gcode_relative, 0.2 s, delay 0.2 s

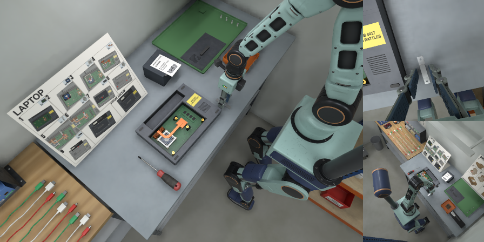R 351 43 24, 0 4 -100, 0 -100 -4, 29. Base. Camera 179 574 884, 27 -36 -89, -79 -61 0

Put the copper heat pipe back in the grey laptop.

G91 G1 X-1.0 Y0.1 Z-0.6 A-0.1 B0.1 C-0.3 S0.0
